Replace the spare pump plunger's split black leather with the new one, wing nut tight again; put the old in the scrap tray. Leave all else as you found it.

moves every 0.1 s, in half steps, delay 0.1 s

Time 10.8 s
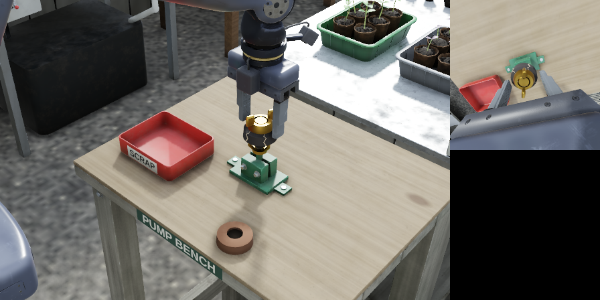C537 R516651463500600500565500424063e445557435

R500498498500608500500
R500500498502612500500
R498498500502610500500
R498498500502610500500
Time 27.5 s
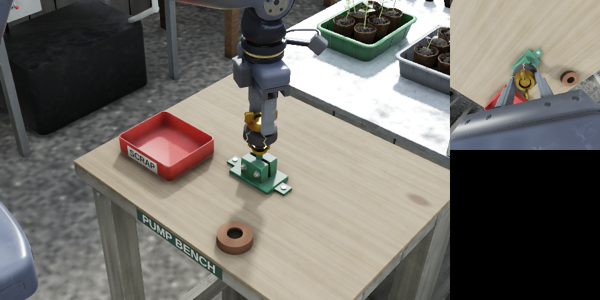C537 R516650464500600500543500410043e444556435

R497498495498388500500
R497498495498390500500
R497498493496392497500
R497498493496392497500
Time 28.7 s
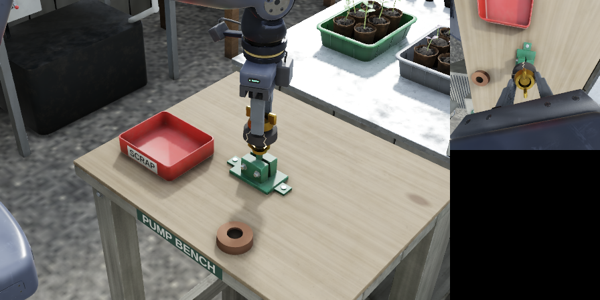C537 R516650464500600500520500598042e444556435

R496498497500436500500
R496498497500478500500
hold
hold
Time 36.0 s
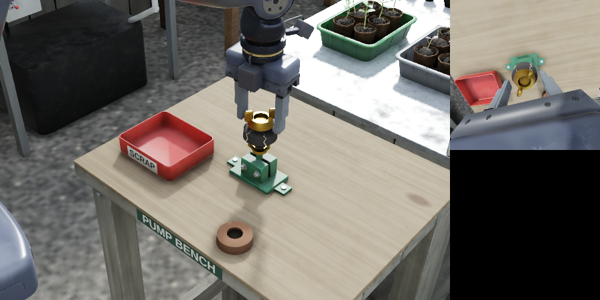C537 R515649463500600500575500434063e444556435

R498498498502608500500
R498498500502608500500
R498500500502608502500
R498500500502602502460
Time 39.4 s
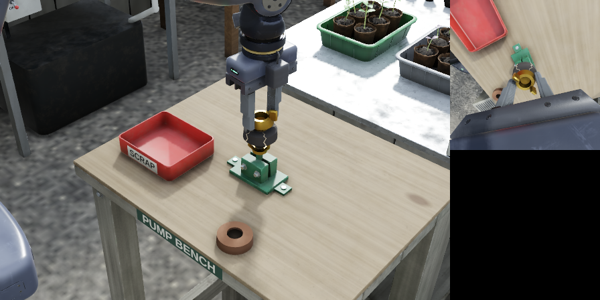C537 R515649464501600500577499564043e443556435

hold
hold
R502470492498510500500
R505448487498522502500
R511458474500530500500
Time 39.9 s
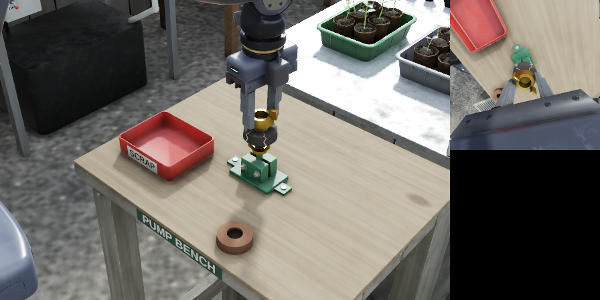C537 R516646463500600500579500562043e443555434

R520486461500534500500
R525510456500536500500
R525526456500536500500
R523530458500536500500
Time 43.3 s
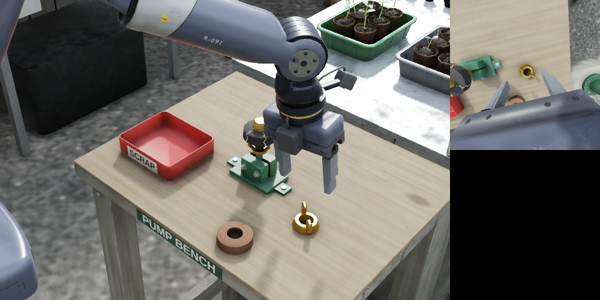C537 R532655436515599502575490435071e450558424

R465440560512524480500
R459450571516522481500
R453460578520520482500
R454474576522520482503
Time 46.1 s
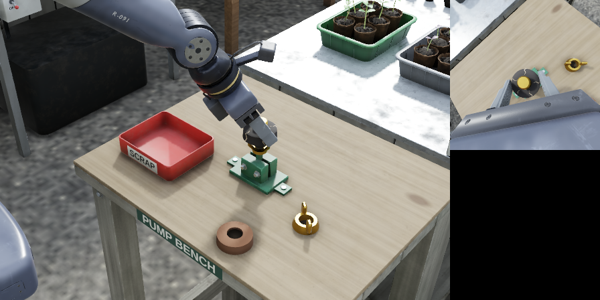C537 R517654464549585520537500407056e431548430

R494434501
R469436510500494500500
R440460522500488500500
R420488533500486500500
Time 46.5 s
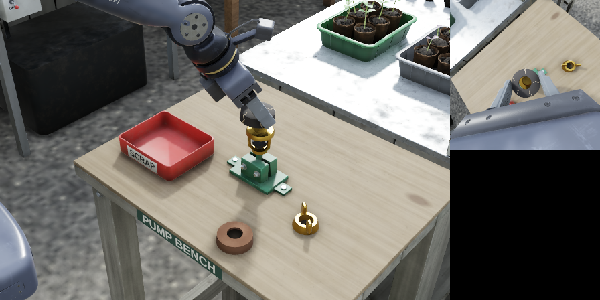C537 R514644465549585520539500408056e423544427

R409508536500484500500
R406518538500482500500
R405520538500480500500
R409526536500478500500
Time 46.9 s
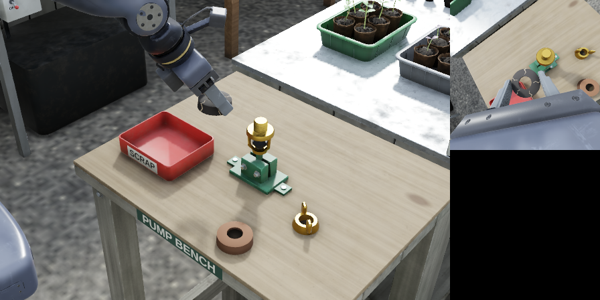C537 R495645473547585526549499413056e412541425

R416536534502480500500
R431556527502484502500
R449570518500488502500
R473564511500492500500
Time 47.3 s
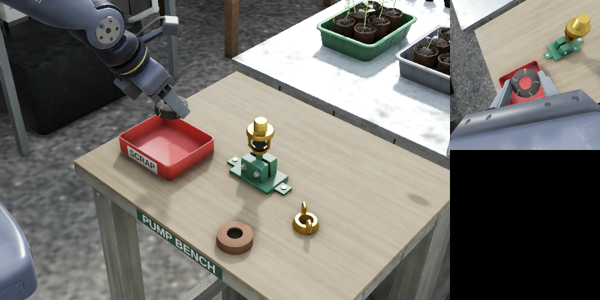C537 R477653480542585532561500421056e409541426

R489548504
R498526502
R500508500
hold
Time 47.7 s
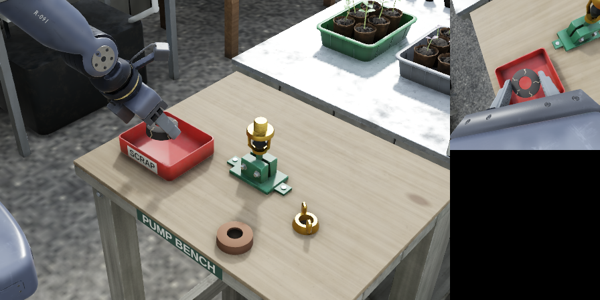C537 R474664481541585534564500423056e415543433

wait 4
R502498500
hold
hold
R500500498
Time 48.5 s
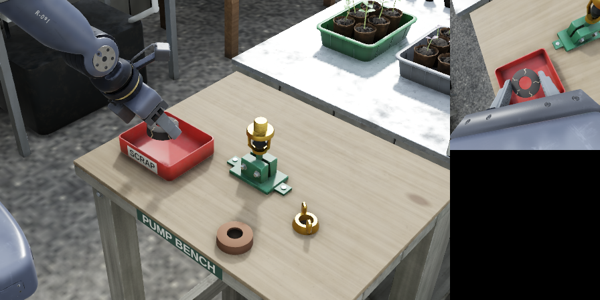C537 R474664481541585534564500423056e415543433

hold
R500504500
R502520500
R504538501
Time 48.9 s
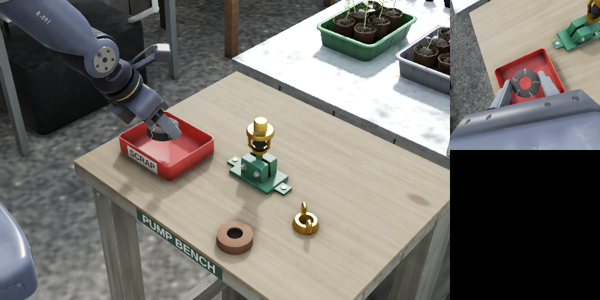C537 R474665482541585534564500423056e416543433

R504542501
R502536498
R500526498
R498520498
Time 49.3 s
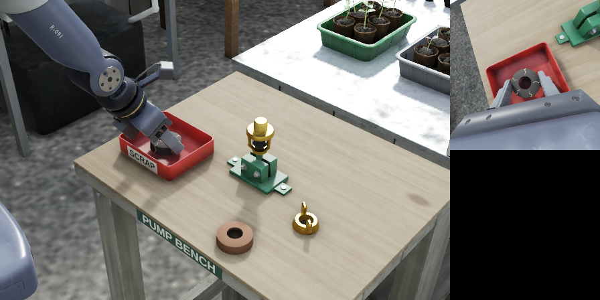C537 R475673482541585534564500423056e423547439

R498510498
R498504498500500500512
R500500500
hold
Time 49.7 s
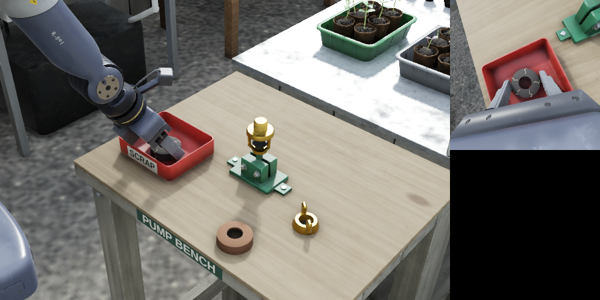C537 R474676482541585534564500423066e425548441

hold
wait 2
R500462498
R501426494500502502503
R514418470500508502500
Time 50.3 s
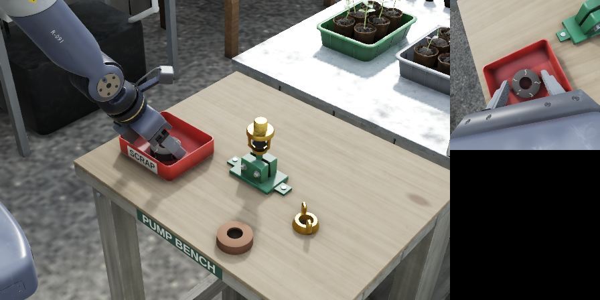C537 R475675482541585534564500423068e423547439

R530434445500516502505
R543470421500524502500
R552504406498530502503
R555520399498532502500
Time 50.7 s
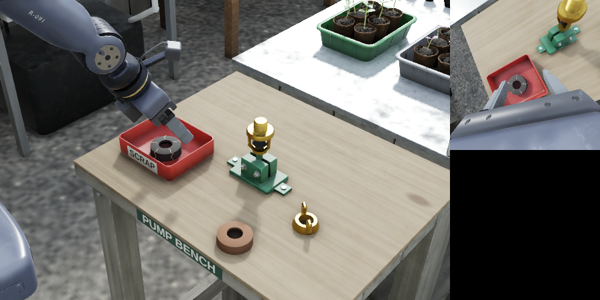C537 R479659474543585530557501418075e413542427

R553522399498532502504
R554522397498532502500
R554524395498532502503
R554522397500530502500
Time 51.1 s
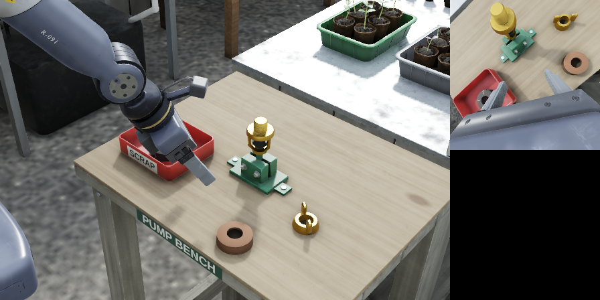C537 R492664450547586517533500406082e420543424

R553522399500528500503
R548520404498526500500
R542518415498524502500
R525512448
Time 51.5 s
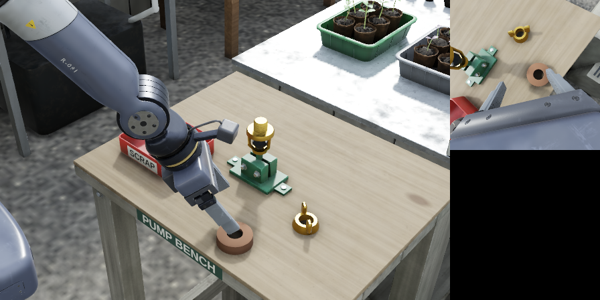C537 R503668429549587507513500401088e430546420

R508504479500504500500
R501500496
hold
hold
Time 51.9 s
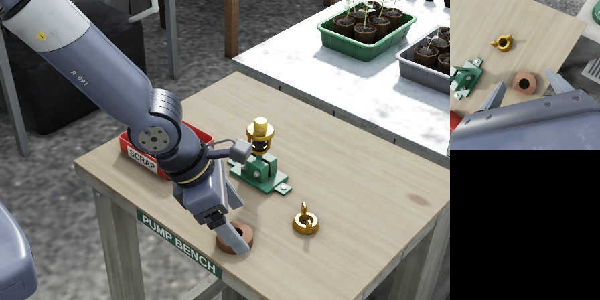C537 R506669423549587504507500400088e433547418

hold
hold
hold
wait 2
R496514507500498502497
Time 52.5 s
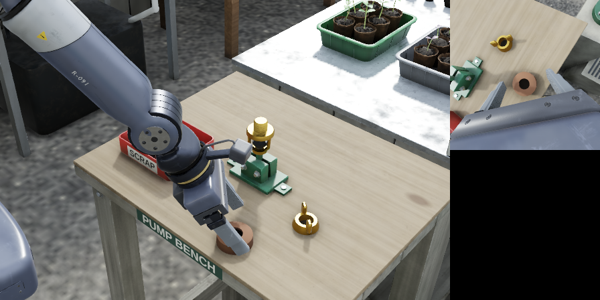C537 R506670423549587504507500400088e433547418

R493530513499498504488
R494532509
R497526504
R500514500
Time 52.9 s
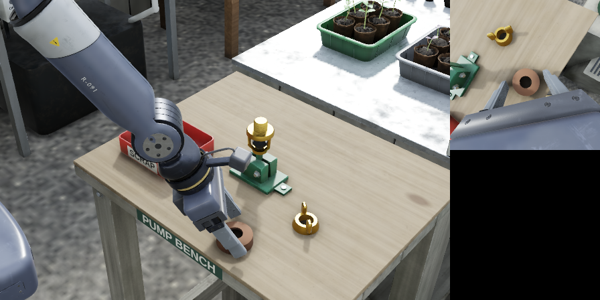C537 R505675424547588504508500400076e437549419

hold
hold
R498498500500500500475
R498500500
hold
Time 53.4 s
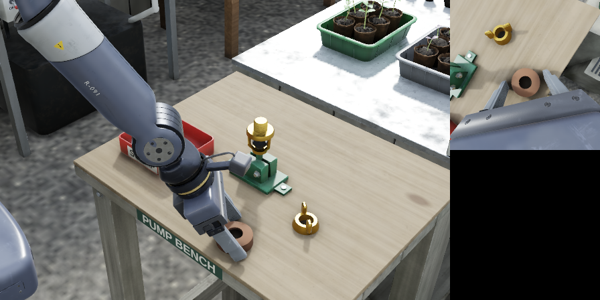C537 R505676424547588504508500400073e439550419

R500500500
hold
hold
hold
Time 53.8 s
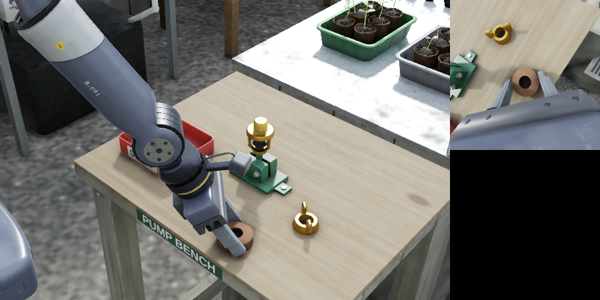C537 R505677424547588504508500400055e439550419

hold
R501460504500498500500
R504420511500496500500
R507404528500492500500
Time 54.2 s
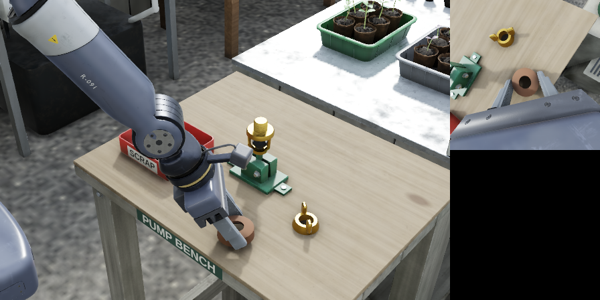C537 R506671425547588504509500400053e436549419

R512408549500488500500
R518420571500484500500
R524434584500482500500
R528442593500480500500
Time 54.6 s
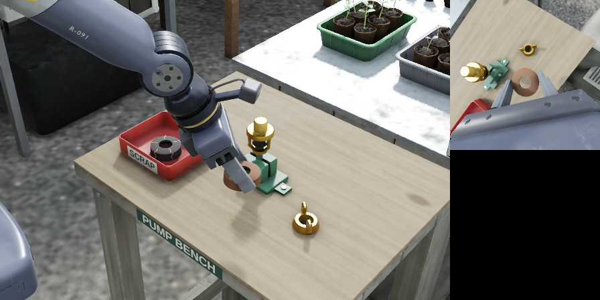C537 R509652437546588508519499402053e422543420

R527448597500478500500
R525454595502480500500
R525462589502482500500
R517494559502488500500
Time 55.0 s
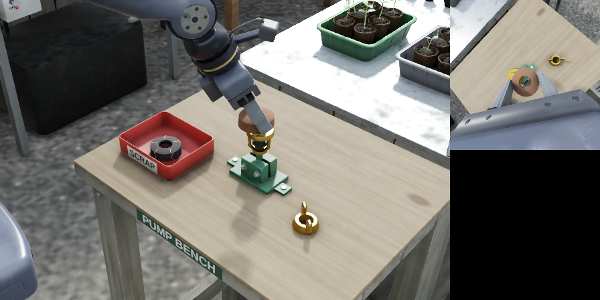C537 R515641458544588515533499406053e422544424

R508520530500494498500
R504520511500498498500
R500506502
hold
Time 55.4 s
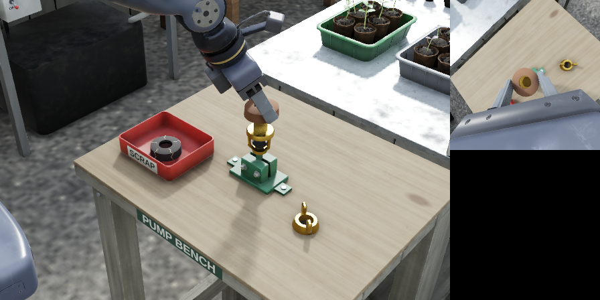C537 R517643464544588517537499407053e426545428

hold
hold
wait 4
R498516498
R498530500
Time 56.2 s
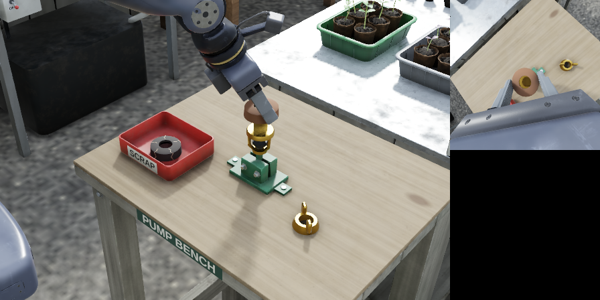C537 R517643464544588517537499407053e426545428

R500532500
R500526500
R498522500
R498518500
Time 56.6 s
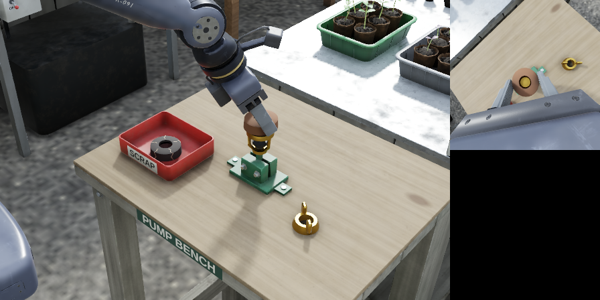C537 R517650464544588517537500407053e429547429

R498518498
R500516498
R500510500
hold
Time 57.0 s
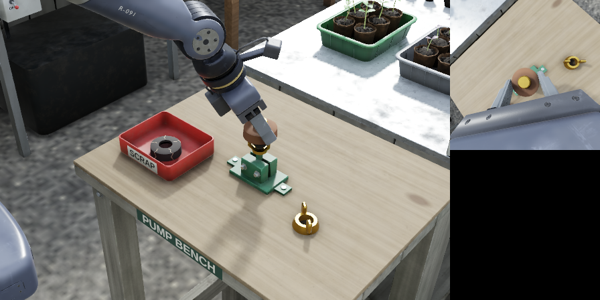C537 R517654464544588517537500407055e431548430

hold
R498500498500498500518
hold
hold
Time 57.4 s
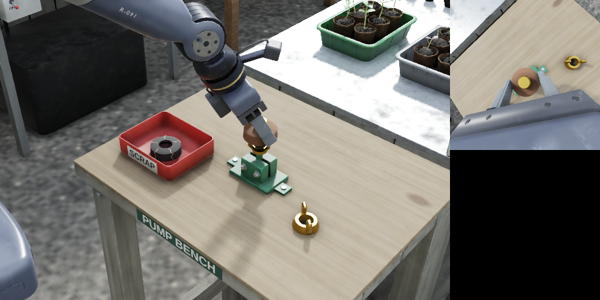C537 R517654464544588517538500407059e431548430

R500498500
R500494500
R500472500498496502500
R498450498493490503500
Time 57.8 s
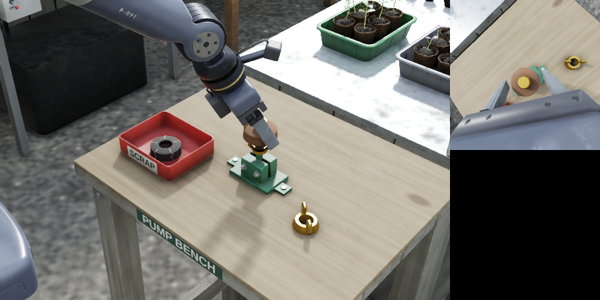C537 R517654464544588518538500407074e431548430

R499446494489480504500
R504450489485474505500
R511460476480472506500
R517470465480472506503
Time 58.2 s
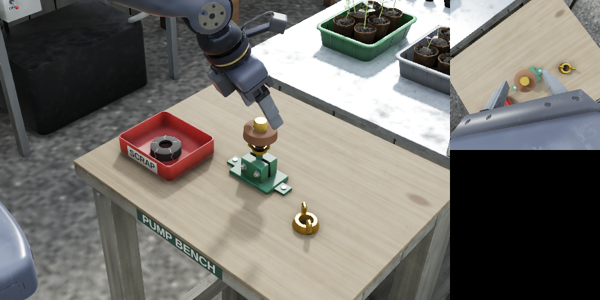C537 R517645464540590517548495412074e427546428

R523490456480472508500
R529508449480472508500
R529520449482472509500
R526526452484472509500
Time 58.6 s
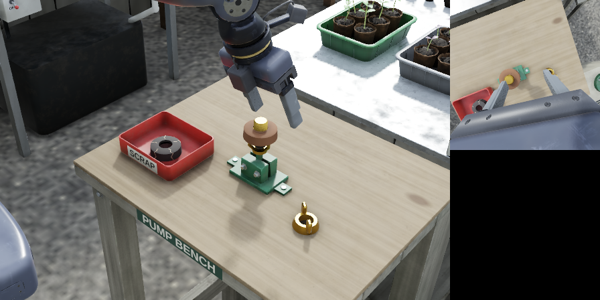C537 R522641454531595510568485428077e432548426

R524528454486470509500
R524528454487470512500
R524532454487470512500
R521534459490470510503
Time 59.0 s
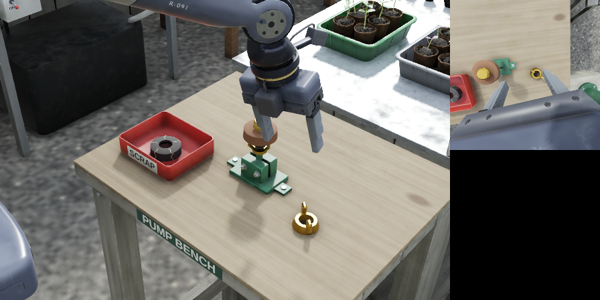C537 R528647444521598505584485447077e441553425

R518538463490468510500
R515542466492468511500
R511544476494468511500
R508544481494468511500
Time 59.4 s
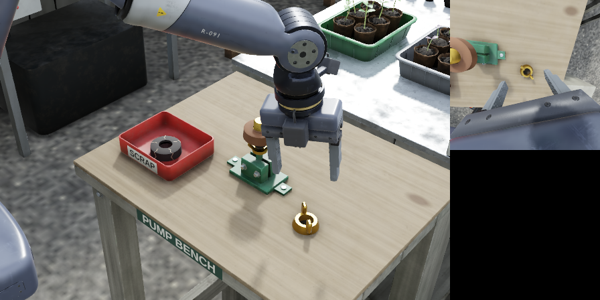C537 R532655436512599502595490470080e451559424

R503546486496468511500
R500546492496470509500
R499536496498476508500
R498524500499482506500
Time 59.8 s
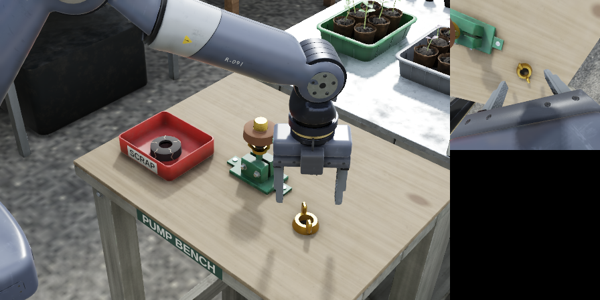C537 R533666433503600501600497494080e459566423

R498510500
R498502500500498500500
R498498500
hold
